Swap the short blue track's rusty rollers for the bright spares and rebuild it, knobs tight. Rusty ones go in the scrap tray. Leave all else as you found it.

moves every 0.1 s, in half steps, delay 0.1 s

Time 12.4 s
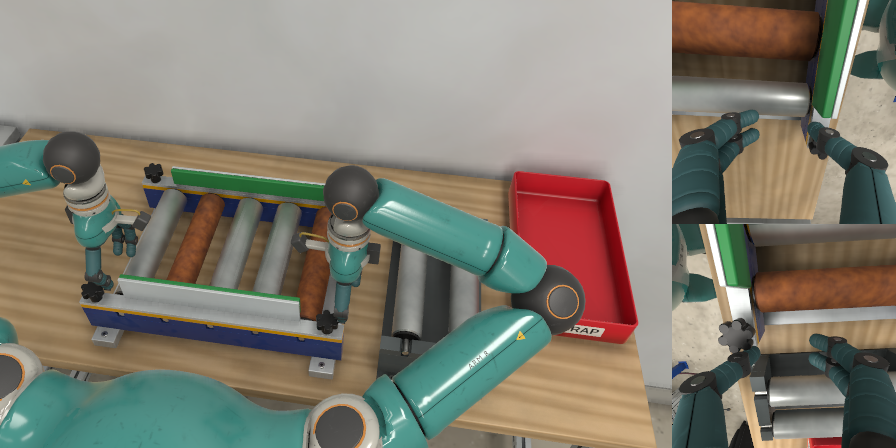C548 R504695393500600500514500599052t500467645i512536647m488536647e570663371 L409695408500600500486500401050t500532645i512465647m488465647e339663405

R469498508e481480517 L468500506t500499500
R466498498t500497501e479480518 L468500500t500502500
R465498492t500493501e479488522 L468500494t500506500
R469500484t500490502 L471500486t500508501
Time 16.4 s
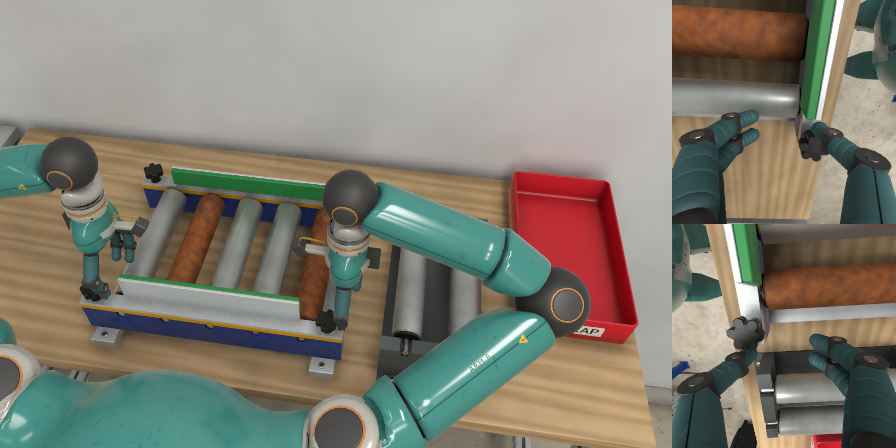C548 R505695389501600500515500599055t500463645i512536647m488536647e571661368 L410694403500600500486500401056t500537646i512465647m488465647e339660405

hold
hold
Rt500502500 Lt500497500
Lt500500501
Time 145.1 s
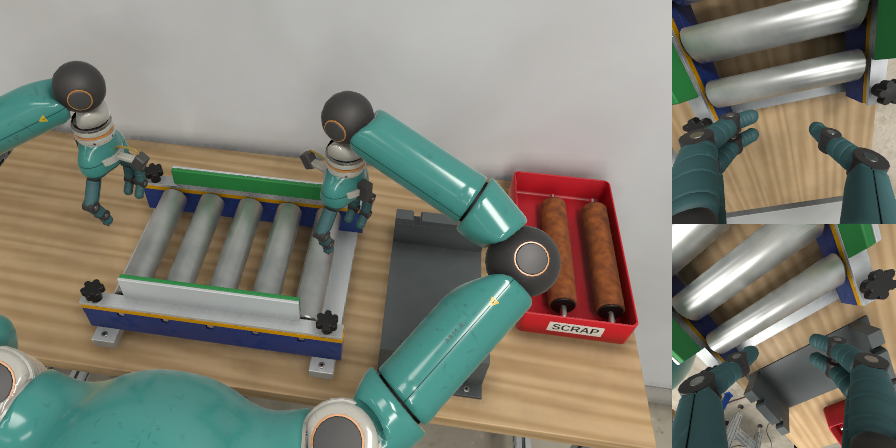C548 R504685423499600499550501587056t500463646i512536646m488536646e557652380 L410685439500600498467498406056t500537645i512464647m488464647e349652408

R518506609504454498500e453498541 L518508607502476500500e558488526
R515504593504460498500e455502539 L515506591502480500500e556488522
R509502570504472500500 L511500567504484500500
R505502546504482500500 L507502546504490500500
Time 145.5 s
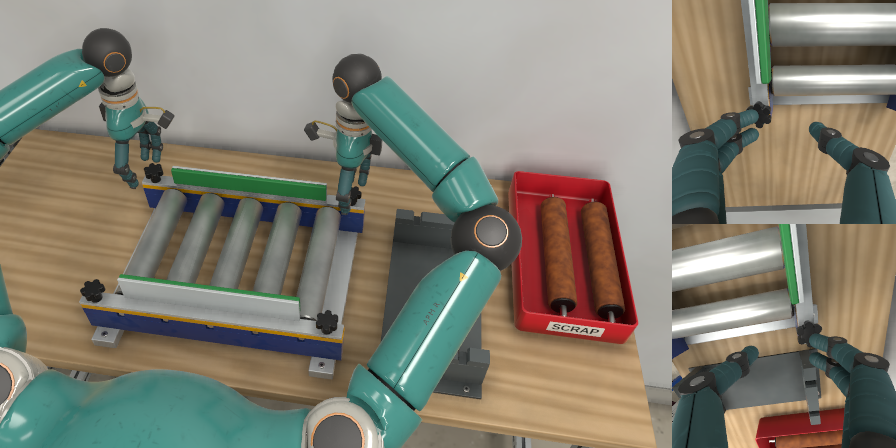C548 R508686446499600499521501598056t500463646i512536646m488536646e548652389 L413686460500600499482499402056t500537645i512464647m488464647e361651414

R504500522502490500500 L504502522
hold
L500500500
hold
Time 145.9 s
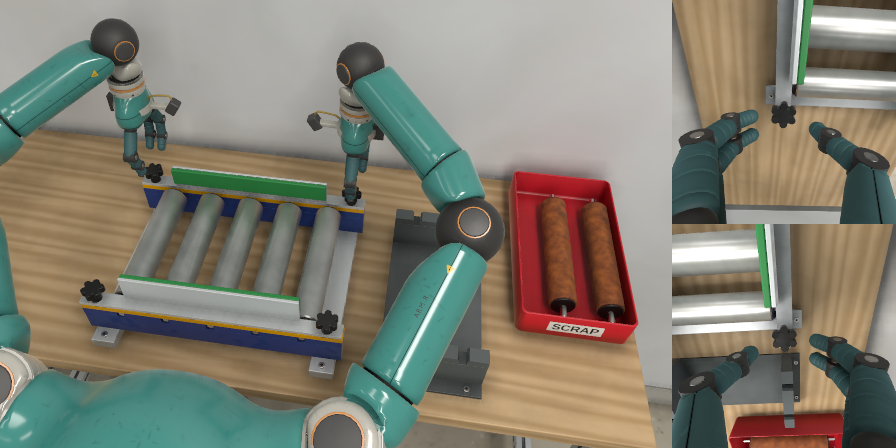C548 R508687450499600499514501599056t500463646i512536646m488536646e546653390 L414686464500600500485500401056t500537645i512464647m488464647e363651415

hold
hold
hold
R513510509 L513508509
R525520518 L527520518
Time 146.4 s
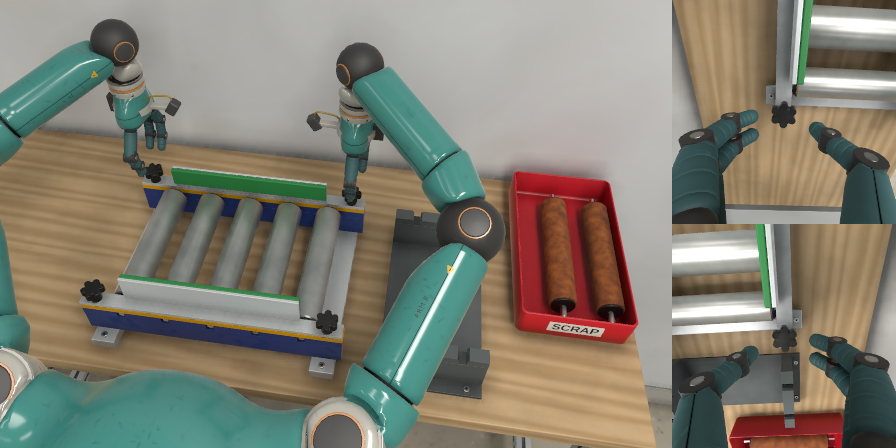C548 R509687450500600500515500599056t500463646i512536646m488536646e546653390 L414687465500600500485500401056t500537645i512464647m488464647e364651415

R532534524 L536534521
R530538524 L534538522
R514528521 L514528521500498500500
R493514517 L493516517
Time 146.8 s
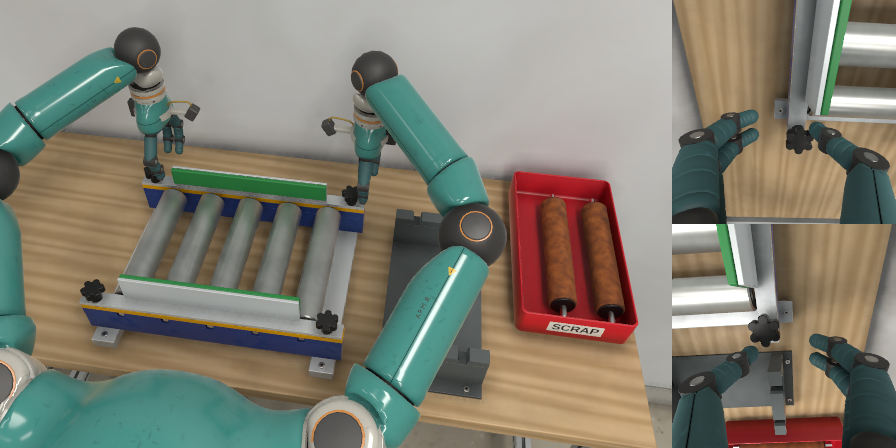C548 R515694455499600499515501599056t500463646i512536646m488536646e547657392 L421694470500600500485499401056t500537645i512464647m488464647e370654418

R483506509 L485506509
R484502503 L484502505
R478500504 L474502504
R472500504 L464504505
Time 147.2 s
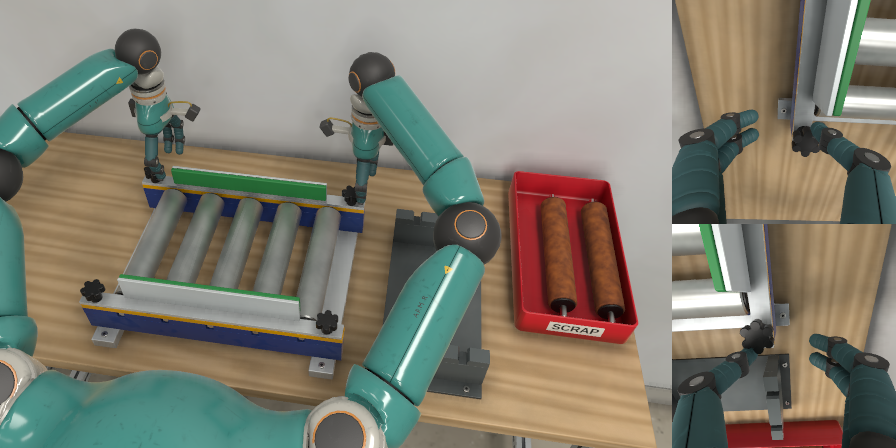C548 R513695456500600499515501599058t500461646i512536646m488536646e545657393 L419694471500600500486500401059t500540646i512464647m488464647e368655418

R474500504502500500500t500502500 L465504509
R480500501t500505499 L471504512t500493500
R491502487t500508499 L481504513t500489500
R500502472500500500500t500509499 L488502507t500487499
